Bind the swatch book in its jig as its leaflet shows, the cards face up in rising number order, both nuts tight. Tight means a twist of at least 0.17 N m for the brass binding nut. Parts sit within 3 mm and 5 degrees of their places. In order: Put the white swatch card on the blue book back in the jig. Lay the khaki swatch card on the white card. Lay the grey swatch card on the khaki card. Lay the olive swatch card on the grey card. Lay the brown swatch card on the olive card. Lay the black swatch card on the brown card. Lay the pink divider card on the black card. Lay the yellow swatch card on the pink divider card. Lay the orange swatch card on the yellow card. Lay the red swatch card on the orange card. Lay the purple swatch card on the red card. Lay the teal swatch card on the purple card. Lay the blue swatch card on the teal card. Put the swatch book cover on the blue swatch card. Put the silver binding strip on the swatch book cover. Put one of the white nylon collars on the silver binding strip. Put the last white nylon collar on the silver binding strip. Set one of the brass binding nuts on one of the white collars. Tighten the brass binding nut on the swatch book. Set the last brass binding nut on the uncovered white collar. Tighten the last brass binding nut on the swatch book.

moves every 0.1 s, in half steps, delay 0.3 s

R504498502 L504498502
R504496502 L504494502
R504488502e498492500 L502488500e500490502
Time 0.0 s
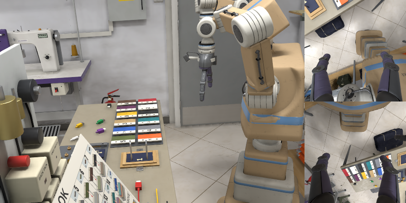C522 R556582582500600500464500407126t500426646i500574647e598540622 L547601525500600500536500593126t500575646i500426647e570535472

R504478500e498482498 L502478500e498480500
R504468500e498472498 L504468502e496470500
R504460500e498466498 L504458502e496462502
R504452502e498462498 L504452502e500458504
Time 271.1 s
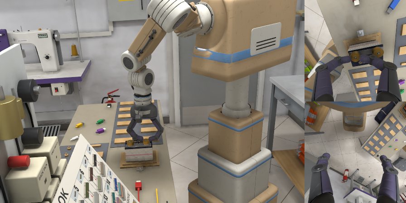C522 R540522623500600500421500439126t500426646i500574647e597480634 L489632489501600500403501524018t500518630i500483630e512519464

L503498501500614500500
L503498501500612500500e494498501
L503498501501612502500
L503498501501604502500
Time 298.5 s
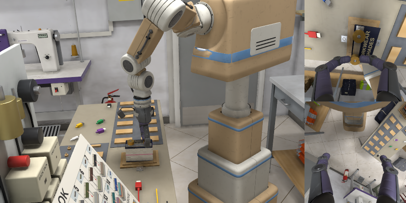C522 R540522623500600500421500439126t500426646i500574647e597480634 L488634489500600500482500598018t500517629i500482630e509518466

L504498500500530500500
L504500500500540500500e499504498
L506500499500546500500
L506500499500544500500t500483490i500525484
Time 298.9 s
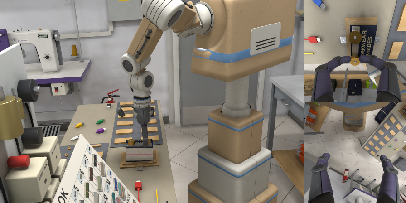C522 R540522623500600500421500439126t500426646i500574647e597480634 L488634490501600500494500600018t500517629i500483630e508518466

L503498498500528500500t500491498i500513494
Lt500492499i500512495
Lt500505505i500496505
Lt500505505i500493505
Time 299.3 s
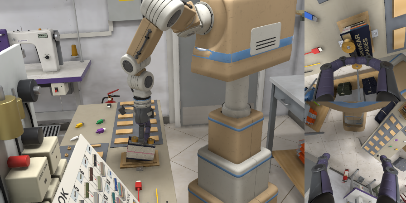C522 R540522623500600500421500439126t500426646i500574647e597480634 L488634490501600500525500597000t500508623i500495623e508518466

L504498500
Lt500502502
Lt500502501
hold
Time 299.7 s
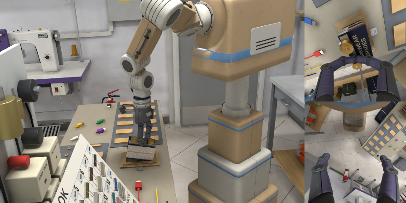C522 R540522623500600500421500439126t500426646i500574647e597480634 L488634489501600500529500596000t500510628i500493628e507518466

Li500498501
Lt500501501i500498502
hold
Li500498502
L503498498t500509500i500489501
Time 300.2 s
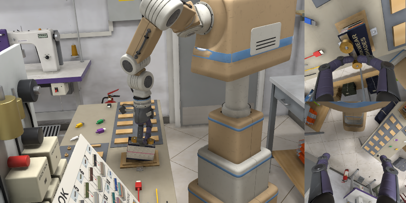C522 R540522623500600500421500439126t500426646i500574647e597480634 L488634490501600500529500596007t500512630i500489630e507518466

Lt500510500i500488501
Lt500509500i500491500
Lt500505499i500497499
Lt500499499i500502499
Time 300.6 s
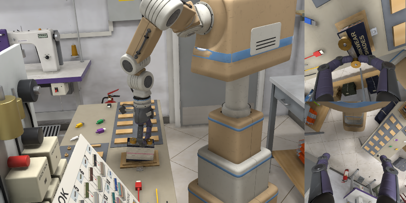C522 R540522623500600500421500439126t500426646i500574647e597480634 L488634489501600500529500596018t500518631i500484632e507518466

Lt500497499
Lt500496500
hold
Li500501500
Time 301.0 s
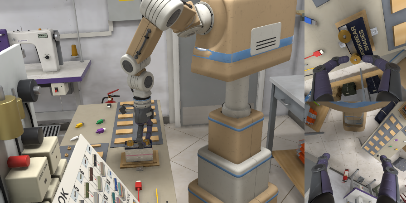C522 R540522623500600500421500439126t500426646i500574647e597480634 L488634489501600500529500596027t500523630i500479631e507518466

hold
Lt500499499i500505498
Li500504498
Lt500502499i500500499
Lt500504500i500496500
Lt500504501i500494501
Lt500503501
hold
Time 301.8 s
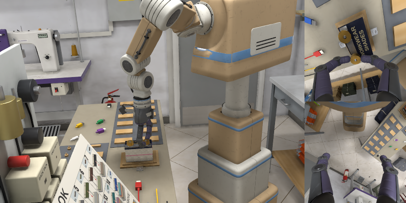C522 R540522623500600500421500439126t500426646i500574647e597480634 L488634489501600500529500596023t500521629i500481630e507518466

Li500499500
hold
hold
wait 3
L504496500500496500500
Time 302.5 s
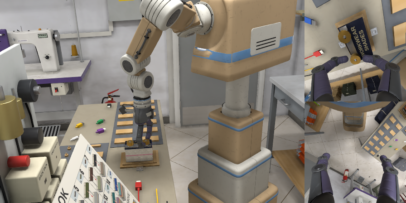C522 R540522623500600500421500439126t500426646i500574647e597480634 L488634489501600500529500596032t500525630i500476631e507518466

L506496499500490500500
L506496499501482502500
L503498498499470503500
L502498499498444501500
L503498501500424500500e505508497
L503498501500414500500
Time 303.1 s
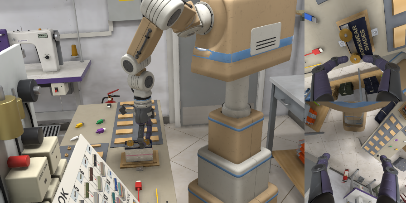C522 R540522623500600500421500439126t500426646i500574647e597480634 L488634489501600500522500598032t500525630i500476631e508517466

L503496501500410500500
L503496498500410500500e507506496
L503498498498412501500
L502498499498412501500
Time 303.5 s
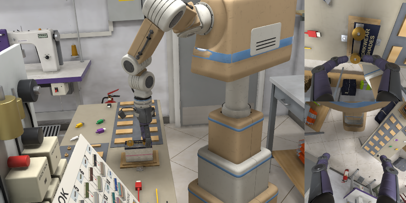C522 R540522623500600500421500439126t500426646i500574647e597481634 L488634489500600500472500596032t500525630i500476631e509518465

L503496501500416500500e505510497
L503496501500448500500
hold
L502498499500498500500
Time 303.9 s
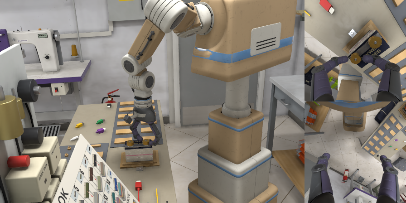C522 R540522623500600500421500439126t500426646i500574647e597481634 L488634489500600499419500558032t500525630i500476631e510519465

hold
Lt500493500i500506500
Lt500497499i500503499
Lt500493497i500511495
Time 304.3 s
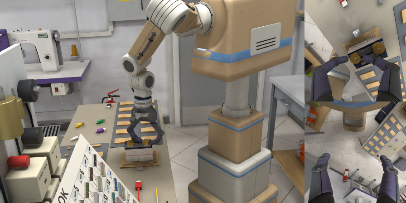C522 R540522623500600500421500439126t500426646i500574647e597481634 L488634489500600500408500538032t500525630i500476631e511520464

Lt500492500i500505500
L503498501t500494501i500500501
L503496501501500502500t500497498i500509496
Lt500492493i500520488
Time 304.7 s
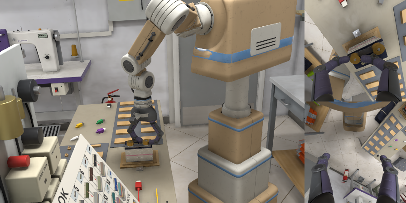C522 R540522623500600500421500439126t500426646i500574647e597481634 L488634489500600500408500538023t500520629i500481630e511520464

Lt500488490i500526483
L503498501500502500500i500523485
L503496501500510500500t500484491i500525485
L503496501500520500500
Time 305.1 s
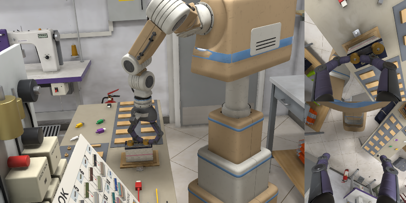C522 R540522623500600500421500439126t500426646i500574647e597481634 L488634489500600500408500538019t500518629i500482630e512520464

L503496501500532500500t500486492i500523487
L503498501501542502500t500489494i500518490
L502498499501546502500t500493496i500512494
L502498499500544500500t500492496i500513494
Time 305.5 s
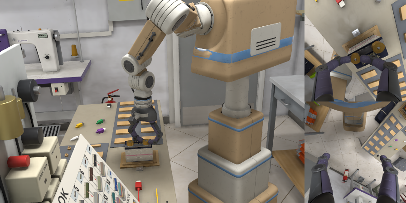C522 R540522623500600500421500439126t500426646i500574647e597481634 L488634489500600500411500545018t500518629i500483630e511520465

L502498499500534500500t500490495i500516492
L503498501500524500500t500488494i500518490
L503498501500518500500t500487493i500521488
L504498502500516500500t500485492i500523486
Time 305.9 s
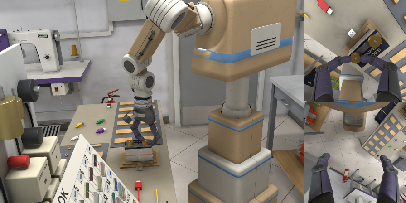C522 R540522623500600500421500439126t500426646i500574647e597481634 L488634489500600500429500571019t500519629i500483630e510519465

L504498502501516502500t500484490i500525483
L505496501501516502500e505504497
L505496501500516500500
L503498501500516500500
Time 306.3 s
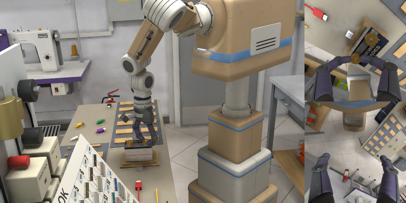C522 R540522623500600500421500439126t500426646i500574647e597481634 L488634489500600500441500580019t500518629i500483630e509519465

L503498501500516500500
L503496501501516502500t500486492i500523485
L502496499501516502500t500484491i500525483
L502496499500518500500
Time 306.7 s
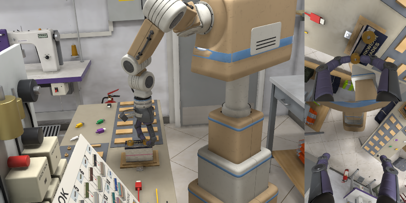C522 R540522623500600500421500439126t500426646i500574647e597480634 L488634489500600500450500587018t500518629i500483630e509519465

L502496499500530500500
L503498501500540500500e500504500
L503498501500492500500
hold
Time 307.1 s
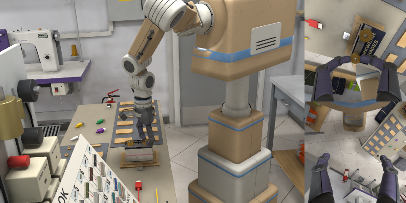C522 R540522623500600500421500439126t500426646i500574647e597480634 L488634489500600500461500592018t500518629i500483630e509518465

hold
hold
hold
L503496501500506500500t500487492i500522486
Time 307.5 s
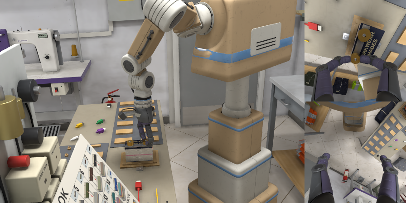C522 R540522623500600500421500439126t500426646i500574647e597481634 L488634489500600500464500593018t500518630i500483630e509519465

L503496501500512500500t500490494i500517490
Lt500493496i500514493
Lt500491495i500516491
L502498499500502500500t500489494i500519489
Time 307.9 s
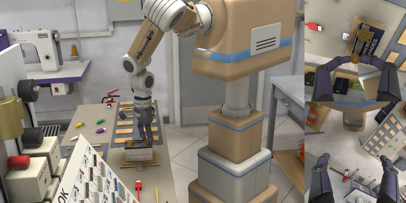C522 R540522623500600500421500439126t500426646i500574647e597481634 L488634489501600500467500594018t500518630i500483630e509519465

Lt500487493i500521487
Lt500486492i500523485
Lt500484491i500525483
L503498501501502502500
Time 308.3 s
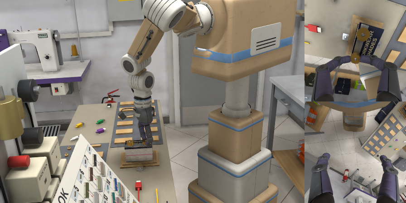C522 R540522623500600500421500439126t500426646i500574647e597480634 L488634489501600500469500595018t500518630i500483630e509518465

L503498501501508502500
L503498501500512500500
L503498501500510500500
hold
hold
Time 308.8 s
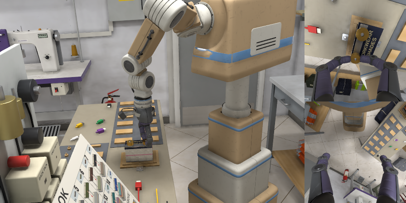C522 R540522623500600500421500439126t500426646i500574647e597481634 L488634489500600500472500596018t500518630i500483630e509518465

Lt500488493i500520488
Lt500496498i500508497
Lt500501500i500499500
Lt500503500i500497500
Lt500505500i500495500
Lt500514501i500487500
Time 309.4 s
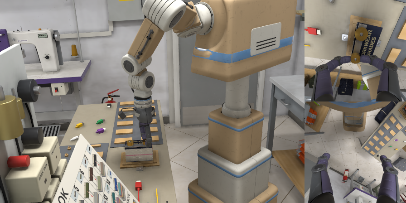C522 R540522623500600500421500439126t500426646i500574647e597481634 L488634489500600500475500597019t500519630i500483630e509518465

L502496499t500511501i500487500
Lt500507501i500491500
L503492498t500501500i500497500
L503474498
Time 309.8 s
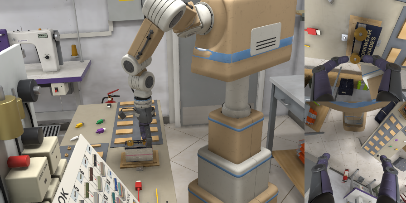C522 R540522623500600500421500439126t500426646i500574647e597480634 L488634489500600501475500597037t500528630i500474631e509518465

L503452501t500499499i500501500
L503430501
L503422501
L504436500
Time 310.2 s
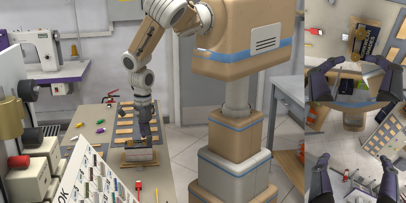C522 R540522623500600500421500439126t500426646i500574647e597480634 L488631489500600500475500597046t500532631i500469631e510516466

L503456498
L502478499
hold
L503496501
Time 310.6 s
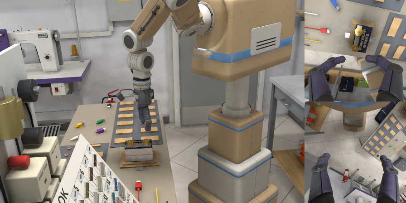C522 R540522623500600500421500439126t500426646i500574647e597480634 L489617489500600500475500597045t500531630i500469631e516505469

L503496501
hold
hold
hold
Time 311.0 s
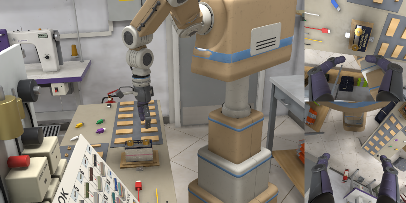C522 R539522623500600500421500439126t500426646i500574647e597481634 L488616489500600500475500597045t500531630i500469631e518503469

hold
hold
hold
hold
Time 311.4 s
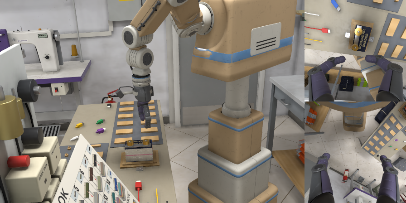C522 R540522623500600500421500439126t500426646i500574647e597480634 L488616489500600500475500597045t500531630i500469631e518503470

hold
hold
hold
hold
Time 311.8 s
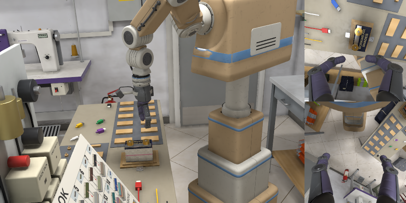C522 R540522623500600500421500439126t500426646i500574647e597480634 L488616489500600500475500597045t500531630i500469631e518503470

done
